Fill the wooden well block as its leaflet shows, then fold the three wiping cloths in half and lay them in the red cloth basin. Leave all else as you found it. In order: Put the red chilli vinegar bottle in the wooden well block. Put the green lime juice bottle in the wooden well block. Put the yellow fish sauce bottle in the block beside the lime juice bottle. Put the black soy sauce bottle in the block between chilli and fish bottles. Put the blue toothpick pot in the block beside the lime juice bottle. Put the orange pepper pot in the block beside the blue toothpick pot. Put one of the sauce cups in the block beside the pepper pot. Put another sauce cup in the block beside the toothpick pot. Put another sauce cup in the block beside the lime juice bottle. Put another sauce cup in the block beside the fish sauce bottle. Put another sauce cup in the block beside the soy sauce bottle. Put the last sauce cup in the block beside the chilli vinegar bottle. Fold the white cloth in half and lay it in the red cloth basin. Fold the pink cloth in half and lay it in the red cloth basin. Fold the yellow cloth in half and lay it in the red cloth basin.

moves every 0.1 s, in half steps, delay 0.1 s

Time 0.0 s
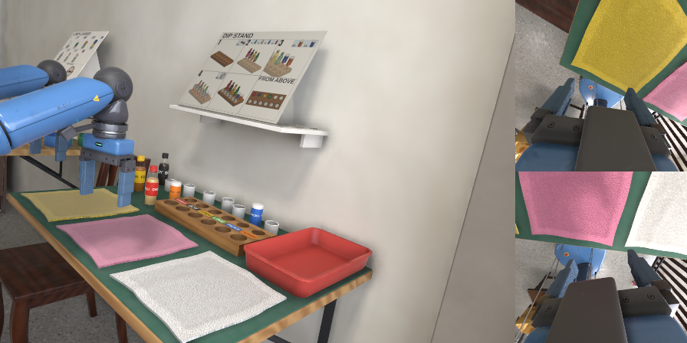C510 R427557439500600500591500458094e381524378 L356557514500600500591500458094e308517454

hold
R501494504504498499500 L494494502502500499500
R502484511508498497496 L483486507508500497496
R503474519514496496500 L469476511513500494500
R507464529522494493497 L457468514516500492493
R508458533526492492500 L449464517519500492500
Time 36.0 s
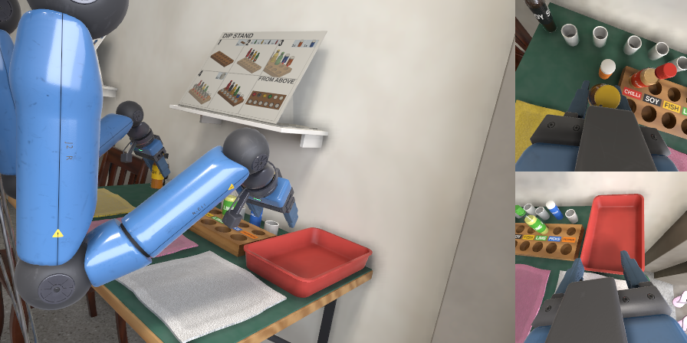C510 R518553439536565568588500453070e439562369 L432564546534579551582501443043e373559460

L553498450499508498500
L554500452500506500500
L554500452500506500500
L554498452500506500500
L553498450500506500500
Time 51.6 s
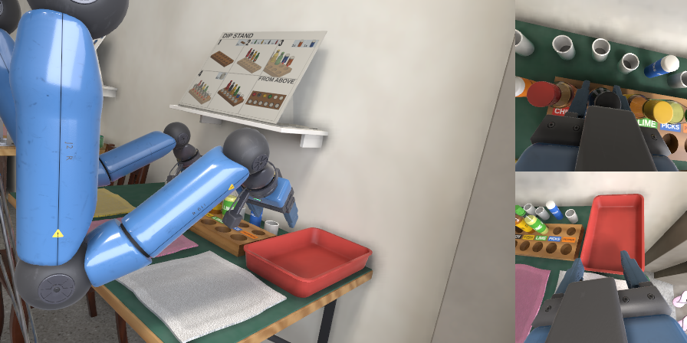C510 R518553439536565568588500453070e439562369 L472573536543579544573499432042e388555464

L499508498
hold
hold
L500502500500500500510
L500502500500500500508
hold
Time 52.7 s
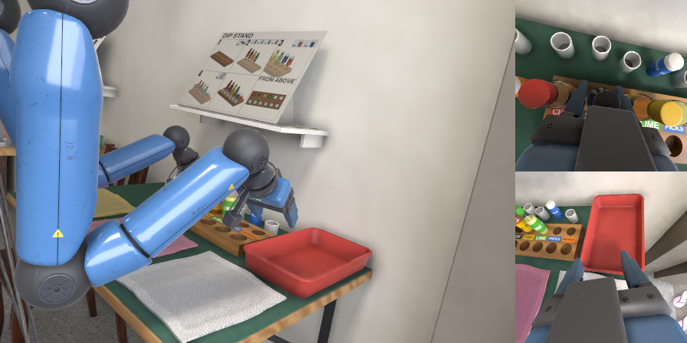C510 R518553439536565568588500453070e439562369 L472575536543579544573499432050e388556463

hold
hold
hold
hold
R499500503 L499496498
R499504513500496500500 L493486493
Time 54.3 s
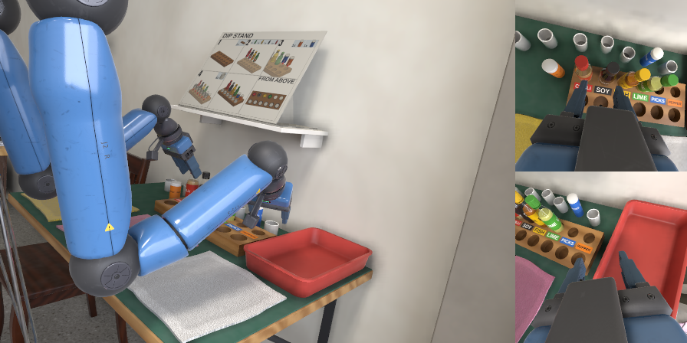C510 R517561465515568572598499481064e453560380 L457556528542579545574499432053e383558461

R497518560497482499500 L442498536501496502500
R495518558497482499500 L444500539501494502500
R495518558497480499496 L448506544500494500504
R497516560498482501500 L453510548500494500500
R497516560498486501495 L460514548500494500500
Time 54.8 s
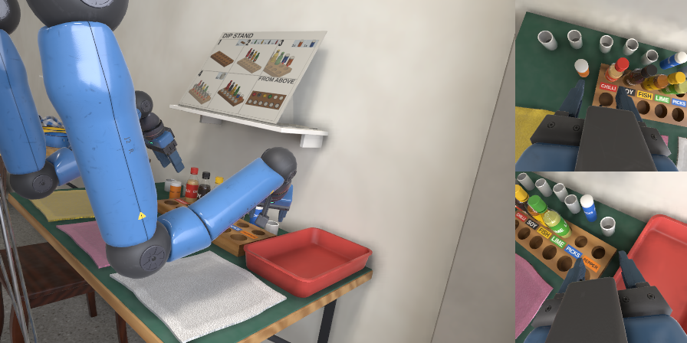C510 R516567482501570572600499499064e462557390 L441556539540579547577500436060e377558462

R497514560498490501500 L475524545
R497512560500492500500 L493536540500498500500
R497510560 L510544537
R495510561 L522550533501498502497
R495510561 L527554533
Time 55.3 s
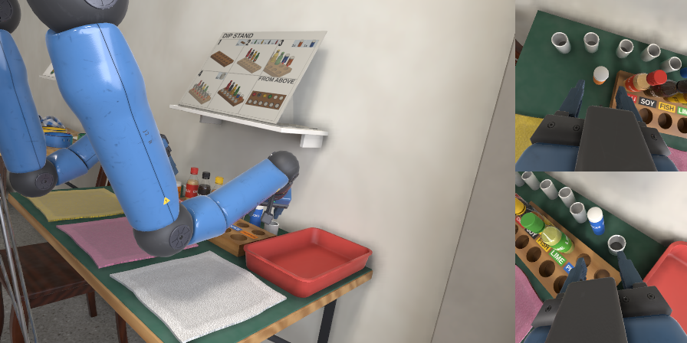C510 R515571499493570571600500509059e468552400 L436565551538579548578500438060e376558465

R494510559 L525552531
R495510554500500500497 L523546528502500499497
R495506544 L520538523502500499495
R497504531 L514528514
R499502520 L508518509
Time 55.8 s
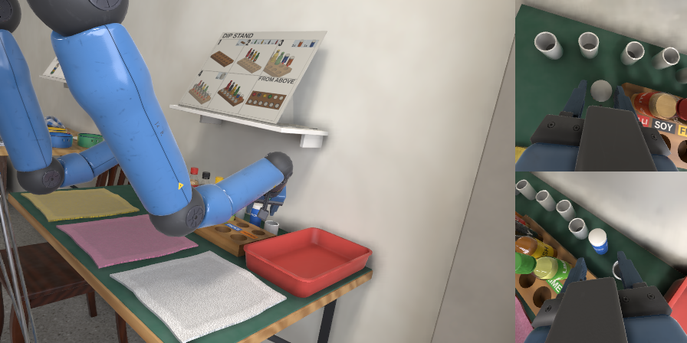C510 R513574515493571571600500509059e470547410 L443578560537579549579501439052e378557468

R499500510 L503506505
L501500502
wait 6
R499498498
hold
hold
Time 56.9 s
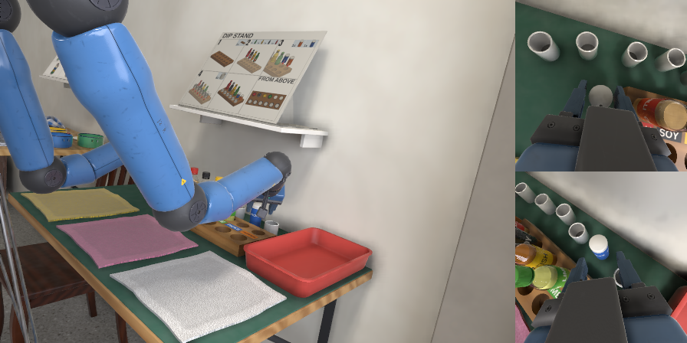C510 R513574518494570571600500509056e471545412 L444581561538579549579501439052e379557469

hold
R499504506
R497508514500500500497
R497510524
R498512530
R497516531
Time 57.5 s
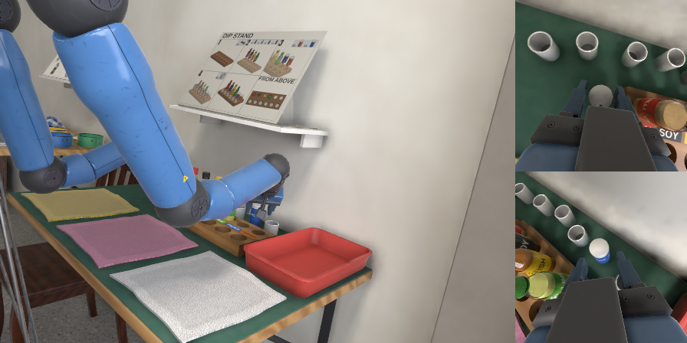C510 R513576521493570571600500509053e471544414 L444581561538579549579501439052e379557469

R497516531499502498500
R499512527
R497510521500500500497
R498508516
R499506510
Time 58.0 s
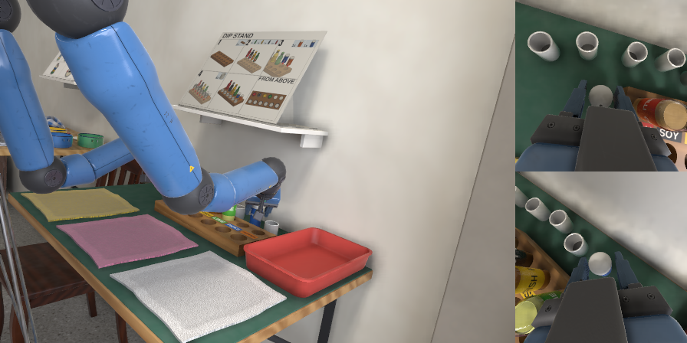C510 R512580529494571570600500508050e472540420 L444581561538579549579501439052e379557469

R499502506
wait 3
R499498498500500500496 L500498500500500500496
hold
R500500500
L499500498
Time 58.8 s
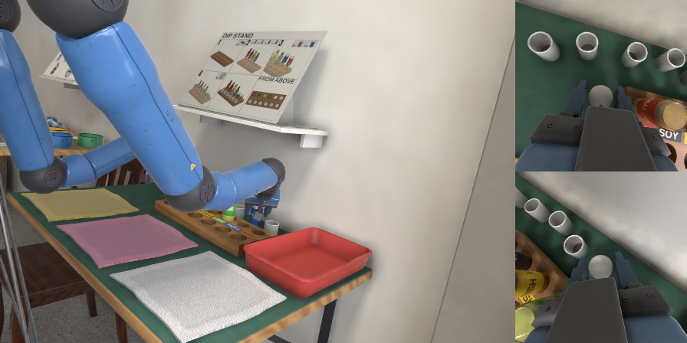C510 R512581530494571570600500508050e473539421 L444581561538579549579501439052e379556469

R500498500500500500496 L499500498500500500496
R500498500500500500496
R500500500500500500496 L500500500500500500496
R500500500500500500496
R500500500500500500496 L500498500500500500496
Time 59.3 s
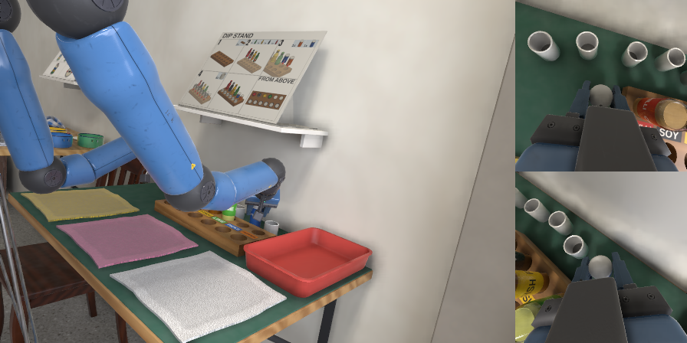C510 R512581530494571570600500508040e473539421 L444581561537579549579501439040e379557469

R499498498500500500496
L500498500500500500496
R500500500500500500496
hold
hold
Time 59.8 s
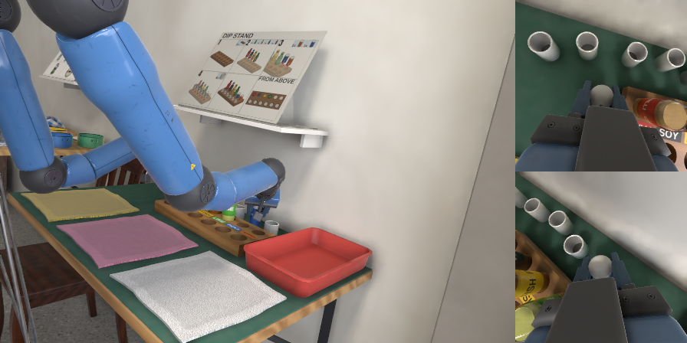C510 R512581530494571570600500509037e473539421 L444581561537579549579501439037e379556469

hold
R501488497
R501474497
R499458496
R501450494
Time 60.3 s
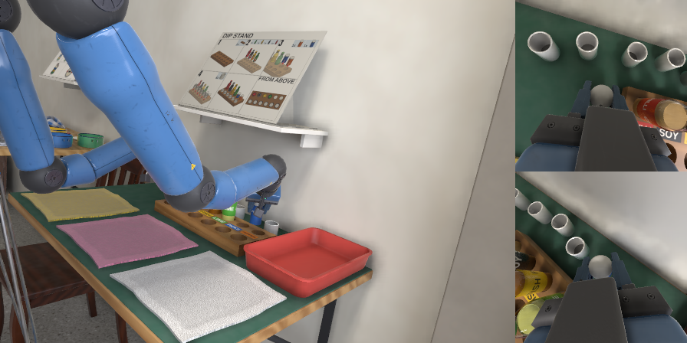C510 R512577530494571570600500509037e473539421 L444581561537579549579501439037e379556469

R504458488500506500500
R504470481502514499500
R504484473502520499500
R508494468500524500500
R508498466501528502500
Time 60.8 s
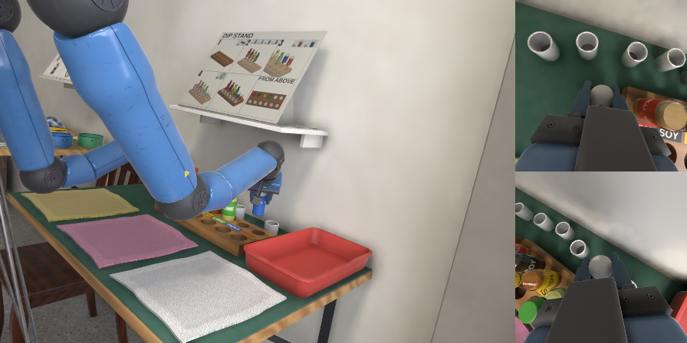C510 R513569524503571571600499497037e470542417 L444581561537579549579501439037e379556469

R508498466501528502500
R508498466500526500500
R507498467499526498500
R500500471500528500500
R493500476500528500500
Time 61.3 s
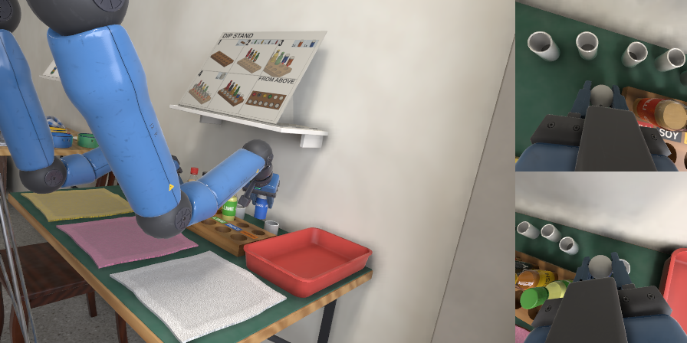C510 R515568515521571568596500471037e464549410 L444581561537579549579501439037e379556469

R488498479500526500500
R484500479500526500500
R484500479500528500500
R484500479500526500500
R482500481500524500500
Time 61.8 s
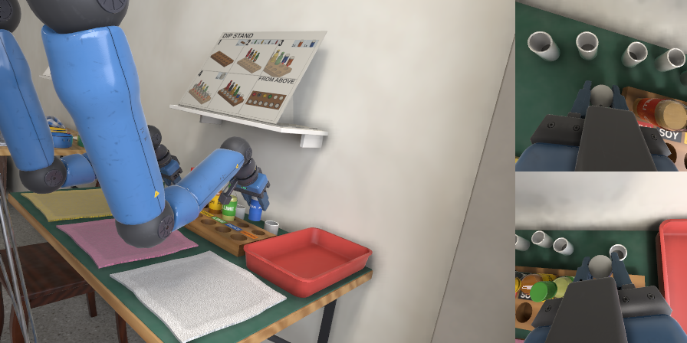C510 R512568509538570560585500447037e458553406 L444581561537579549579501439037e379556469

R477502479500520500500
R473506482500512500500
R475510483
R483512489
R492512496
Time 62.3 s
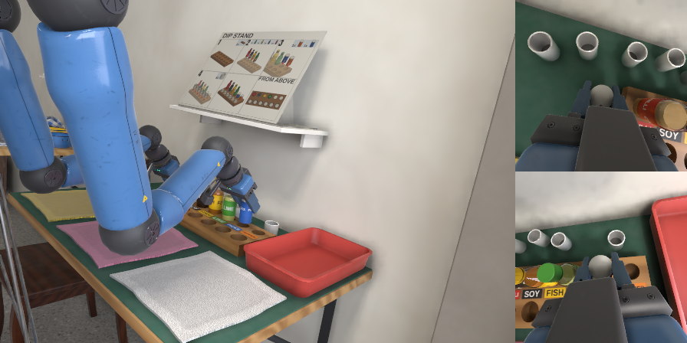C510 R505570504545570555577500437037e453555402 L444581561537579549579501439037e379556469

hold
L500500500
R500500500
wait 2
R500502500
R501504502499500498500
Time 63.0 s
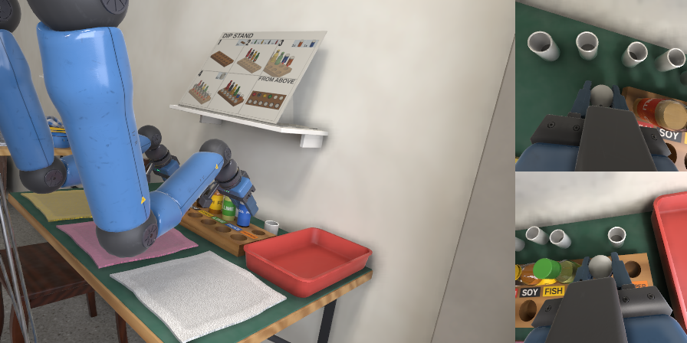C510 R505571504545570555577500437037e452556401 L444581561537579549579501439037e379556469

R501504502
R500502500
R500504500
R500506500
R500508500
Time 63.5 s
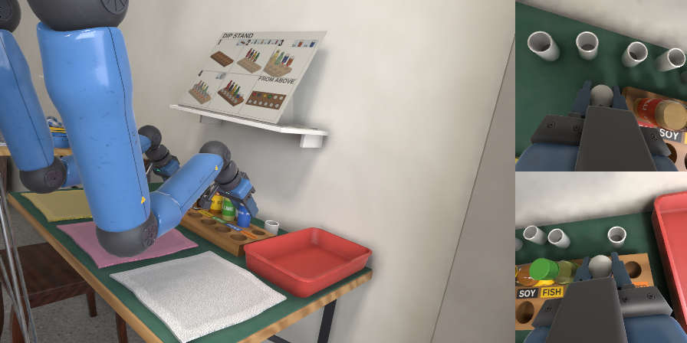C510 R505573504545570555577499437037e452556401 L444581561537579549579501439037e379556469

R499510498
R499512498
R500512500
R500512500
R499510498
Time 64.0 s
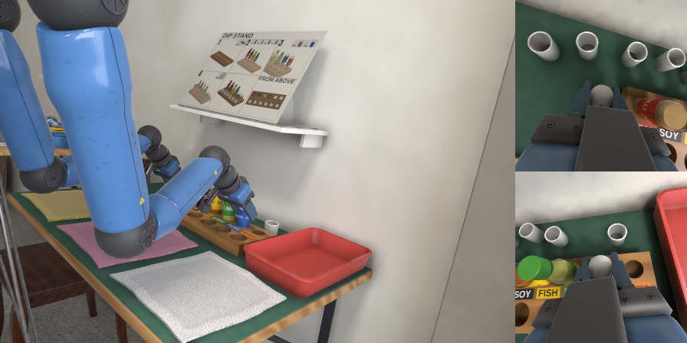C510 R505576504545570555577499437037e452556400 L444581561537579549579501439037e379556469

hold
R500500500
hold
hold
R500500500500500500510
R500500500500500500509
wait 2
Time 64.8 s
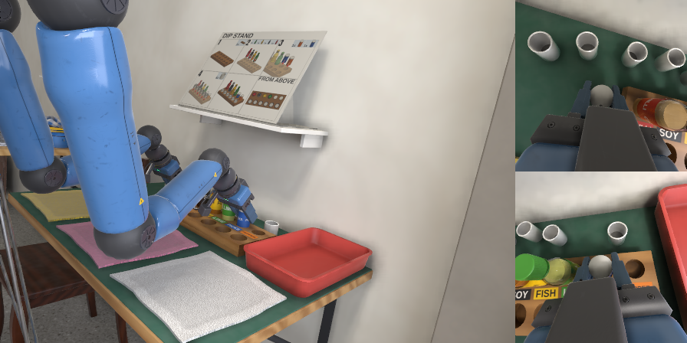C510 R505577504545570555577499437037e452556400 L444581561537579549579501439037e379556469

hold
hold
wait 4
R494492492
R488482486
R483472478
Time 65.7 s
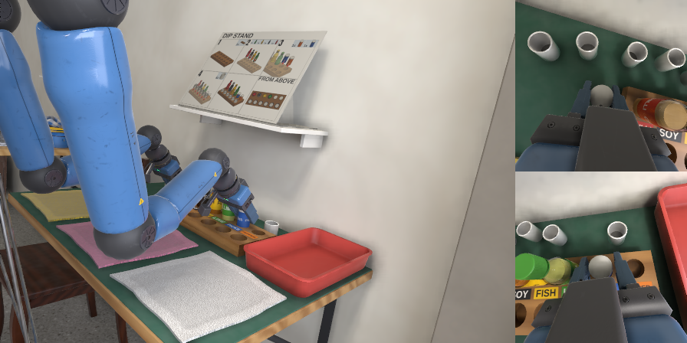C510 R505577504545570555577499437046e451556399 L444581561537579549579501439037e379556469

R478466474
R477464472
R478466471500498500500
R491472472500494500500
R507482474498490501504
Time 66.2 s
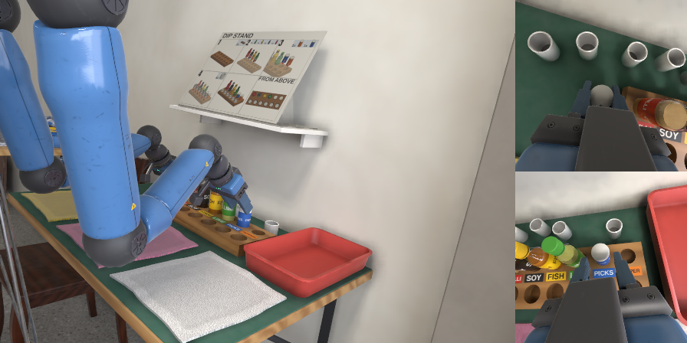C510 R499568497545570555578499437046e449558395 L444581561537579549579501439037e379556469

R524492475497484502500
R534500475497478502507
R538504475497476502500
R539504476497476502510
R540506481497476502500
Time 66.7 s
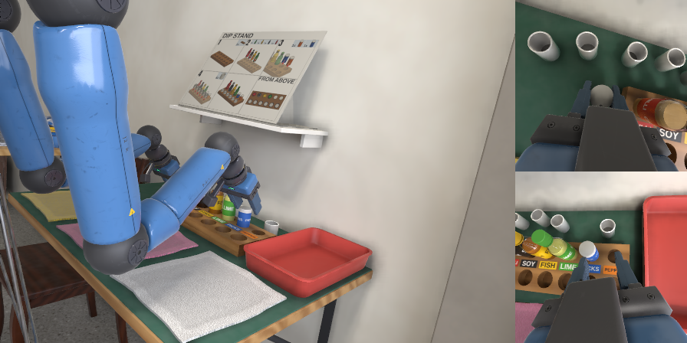C510 R505566489534572560587499451053e452559391 L444581561537579549579501439037e379556469

R538508489497478502500
R535510506495478503500
R533514521494478502504
R533516528494480502500
R531518532494482502500
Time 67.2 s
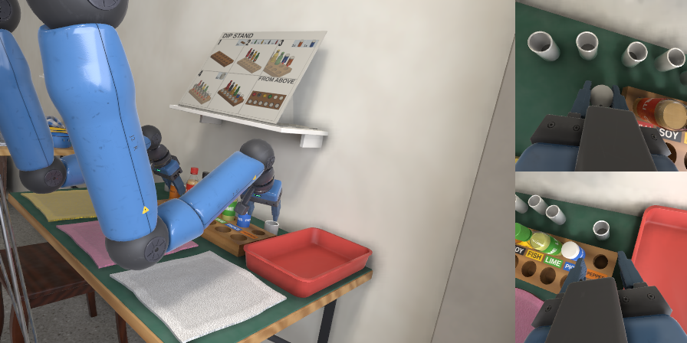C510 R516569489518576563596500472060e460556394 L444581561537579549579501439037e379556469

R524518537496488501500
R517520539496492501500
R510522541
R509522542497500499497
R507524543497500499500
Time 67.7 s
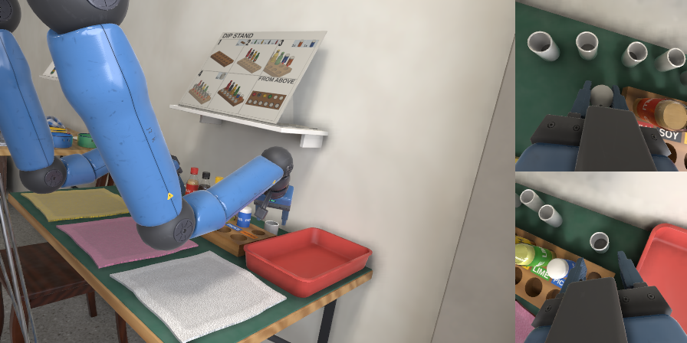C510 R522575500510579561599500483060e468551404 L444581561537579549579501439037e379556469

R506524542497500499496
R505526533
R504524524
R503518515
R502512511
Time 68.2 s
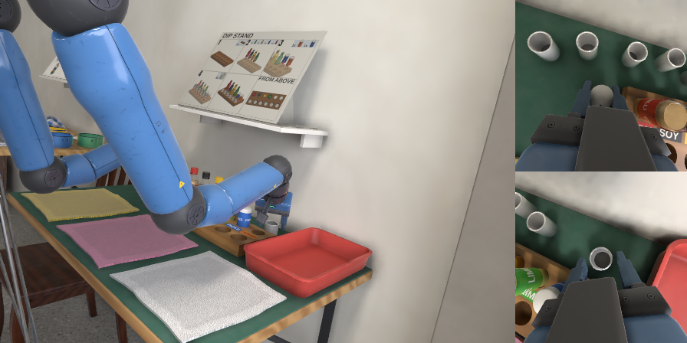C510 R524582510511580559599500483056e471546411 L444581561537579549579501439037e379556469

hold
R498502501500500500497
hold
hold
hold
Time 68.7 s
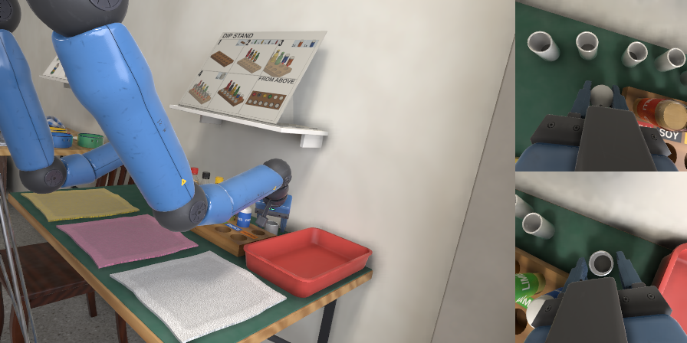C510 R524584511511580559599500483056e471546412 L444581561537579549579501439037e379556469

hold
hold
R500498500500500500496
hold
R500500500500500500496
hold
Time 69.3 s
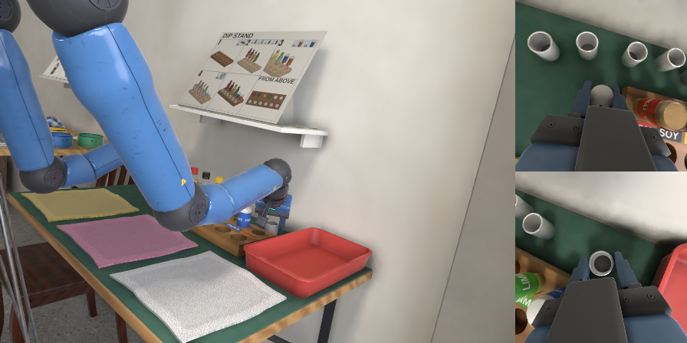C510 R524584511511580559599500483049e471545412 L444581561537579549579501439037e379556469

R499498498500500500496
hold
R502500499500500500496
hold
R500498500
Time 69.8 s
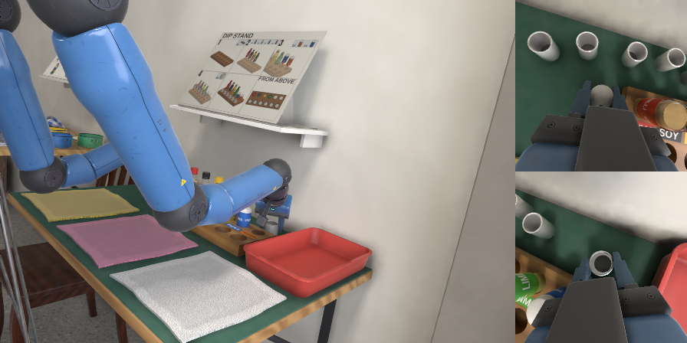C510 R524584511511580559599500483043e471546412 L444581561537579549579501439037e379556469

hold
hold
R499488498 L497484499
R499474496 L495468496499502498500
R503460493 L494452494
R502452489499500503500 L491446489
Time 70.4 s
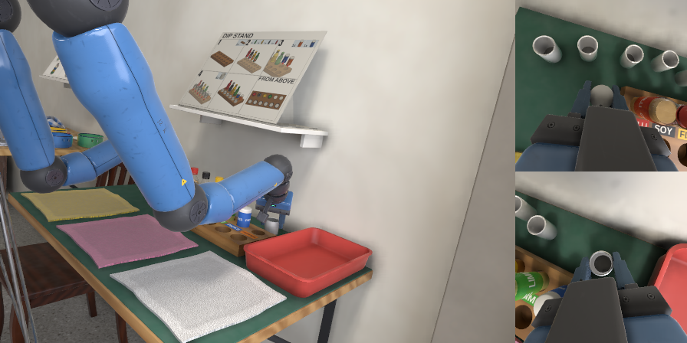C510 R524580511511580559599500483043e471545412 L443576560538579548578500438037e379556469

R499460477 L490454473
R497474463 L487470456
R493484454 L484484443
R492488448 L485490438
R491492446 L495492438
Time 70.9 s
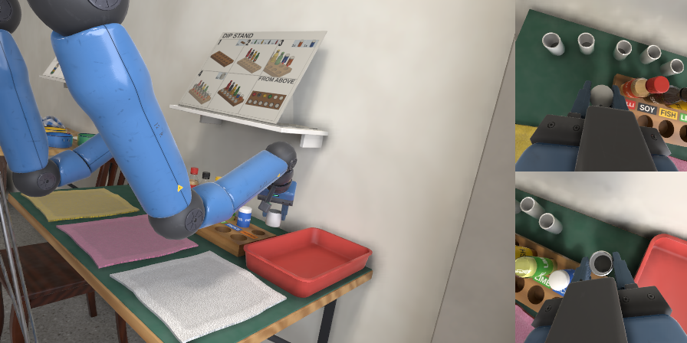C510 R523572502510580559598501483043e470548408 L440567550538579548578500438037e377558465

R492490448 L507494442500502500500
R491486451 L525498447500504500500
R490482452 L541500449500506500500
R491480451 L547500452500506500500
R493480450500502500500 L547498452499506498500
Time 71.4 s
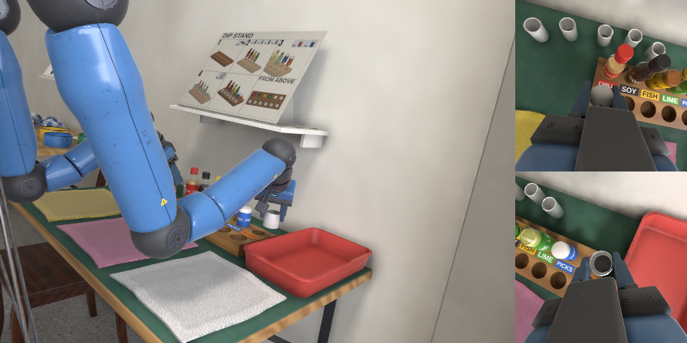C510 R521568487510580559598501483043e466553399 L446566534540579547576500435037e374560457

R497486449500504500500 L547498452499506498500
R505492449500504500500 L547498452500508500500
R511496447500506500500 L547500452500508500500
R513498448500508500500 L547500452498506501500
R513498448500508500500 L547498452500506500500
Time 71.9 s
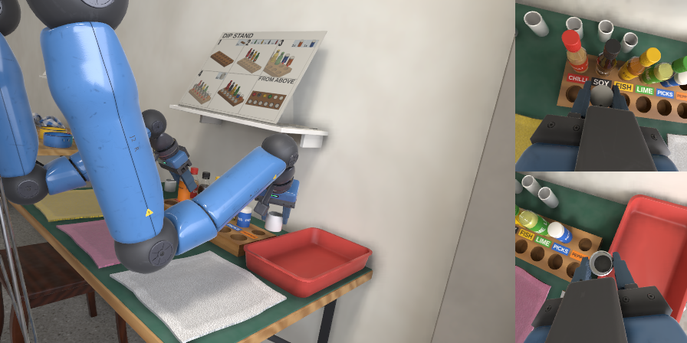C510 R522565473513580559598501478043e463556391 L459566521543579544572500431037e377560455

R513496448500508500500 L547498452500506500500
R512498446500508500500 L547500452500506500500
R512498446499506498500 L547500452499506498500
R511498452497506499500 L547498452499506498500
R511498462500506500500 L546498450500506500500
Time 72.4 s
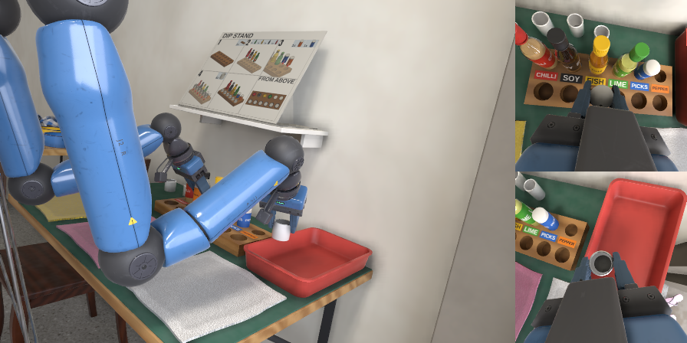C510 R525565458517580558596500472043e460559384 L473566508545579542569499427037e382559453

R507500474 L546500450500508500500
R505498482500502500500 L547498452500508500500
R502498492 L547498452500506500500
R501500497 L547498455500504500500
L552500458500504500500
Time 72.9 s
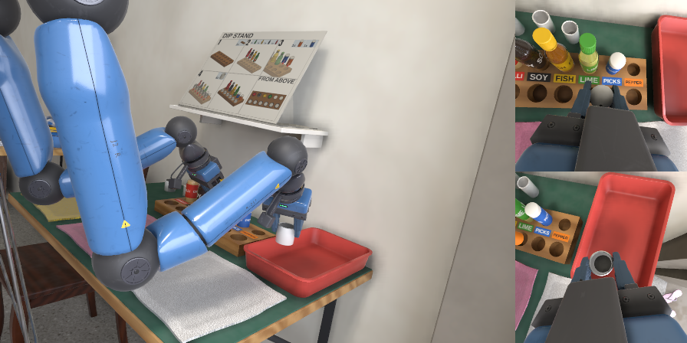C510 R527565453518580557595500469043e459559382 L486566494547579540564500423037e389557452

L554500462499504498500
L556500465
L557500470
L556500480
L554502495
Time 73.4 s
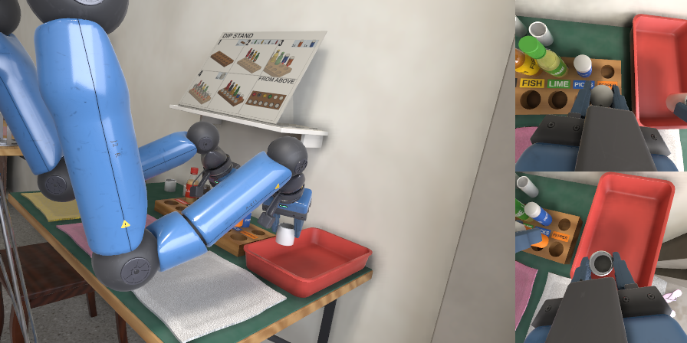C510 R527565453518580557595500469043e459559382 L501566485548579538563500422037e400553450

L552504516
L547506534
L539508537
L527510530500500500500
L517514518
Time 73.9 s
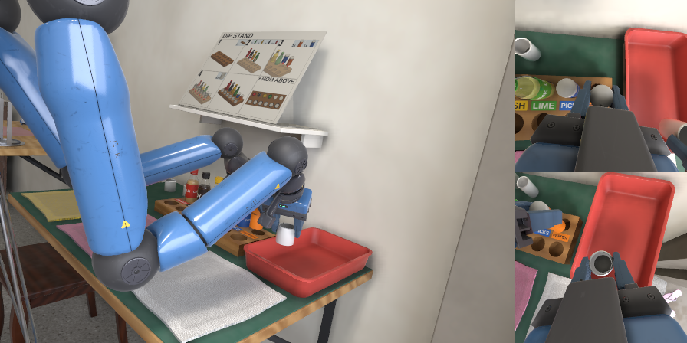C510 R527565453518580557595500469043e459559382 L514568491548579538563499422037e411547453

L507514507
L501508502
hold
hold
L500502500
L501506502
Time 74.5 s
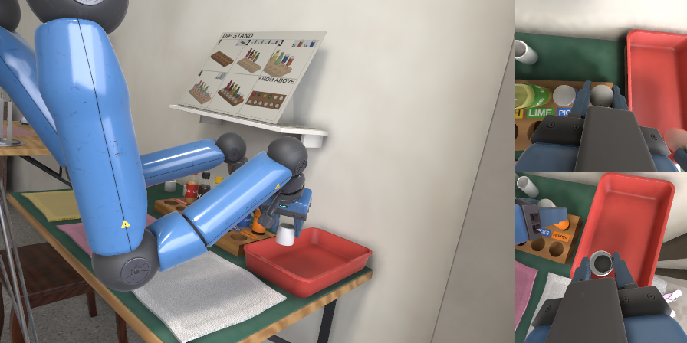C510 R527565453518580557595500469043e459559382 L516571493548579538563499422037e412546454

L499508503
L498510501
L499510498
L499508498
L500508500
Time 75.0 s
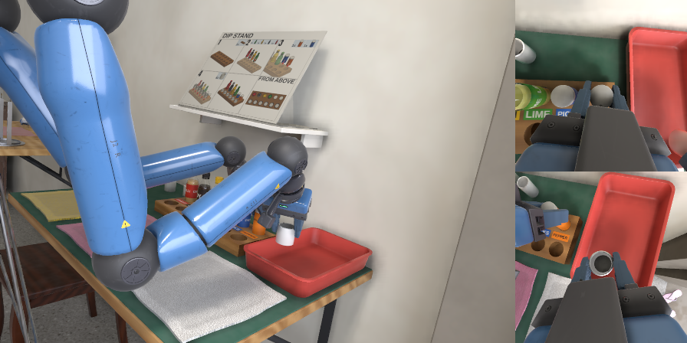C510 R527565453518580557595500469043e459559382 L516573493548579538563499422037e412546454

L500510500
L500510500
L500512500
L500510500
L499508498
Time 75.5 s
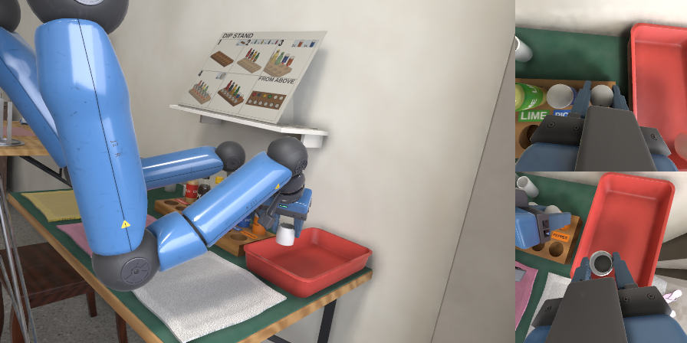C510 R527565453518580557595500469043e459559382 L516576493548579538563499422037e411546454

hold
hold
hold
L498500501500500500511
hold
hold
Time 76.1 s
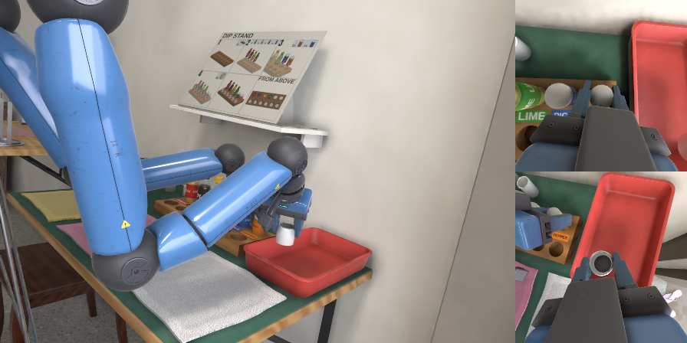C510 R527565453518580557595500469043e459559382 L516577493549579538563499422036e411547454

hold
L500500500
hold
hold
L490484492
L480468484
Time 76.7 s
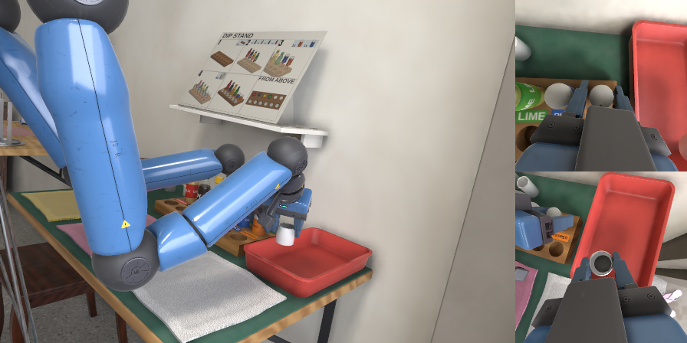C510 R527565453518580557595500469043e459559382 L516577493548579538563499422047e411547454

L467454479
L455446479500500500503
L441456491500498500500
L429472509499494503507
L420484520499494503500
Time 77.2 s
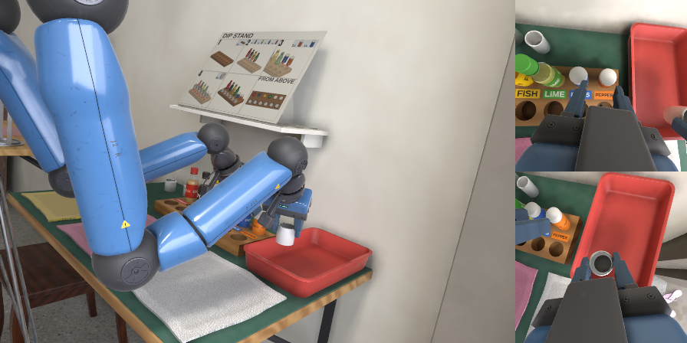C510 R527565453518580557595500469043e459559382 L503566489548579539563499423054e405551452

L418490525499494503500
L421492536499494503500
R498498501500502500500 L426494544499494503500
R493500507500504500500 L431498551498492501500
R486500514500506500500 L435500558500492500503
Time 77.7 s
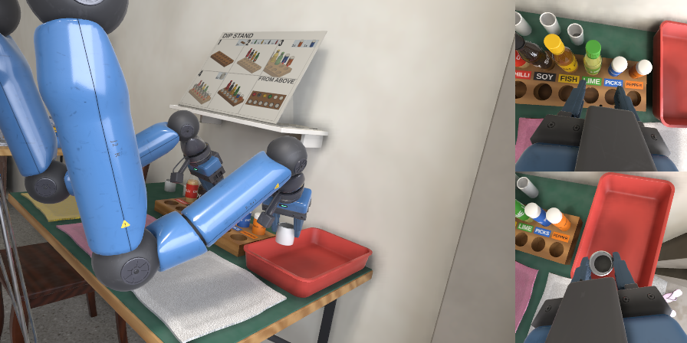C510 R527565453519580557595500468043e459559382 L482563498544580541568500426054e392556453

R475500524500510500500 L437500561500494500500
R468500531500514500500 L438500563501494502500
R464502533500516500500 L437500561501492502500
R464502533500516500500 L437500561498492501500
R466500535500516500500 L437500561498494501500
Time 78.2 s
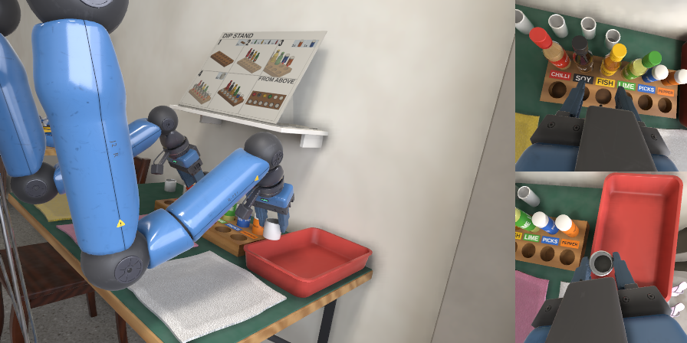C510 R519565460526580554590500457043e454560382 L464563515541580543572500431057e383559455

R467500534500516500500 L437500561500494500500
R466502532502514499500 L437500561500492500500
R464502533502514499500 L437498561501492502503
R466508532500512500500 L439500560501494502500
R466512532 L440500561500494500500
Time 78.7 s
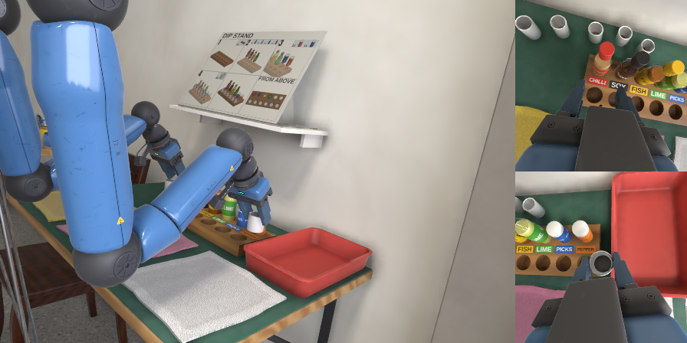C510 R509566470534580550583500444043e451560384 L447563532538581545576500436057e377559458

R468518531500502500500 L445502565500492500500
R468522528 L455506570
R476524521 L467508577501494502500
R486524514 L475510581501494502500
R494520506 L478510582500494500500
